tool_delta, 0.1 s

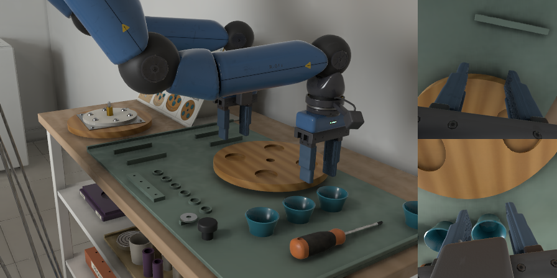R 212 367 839, 0 100 0, 85 0 52, 49. L 61 367 1080, -1 100 0, 85 1 53, 50. Base. Camera 429, 0 34 94, 100 0 0

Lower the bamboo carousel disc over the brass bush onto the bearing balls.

R501500499500500500500 L501500501499499500500 B500500500
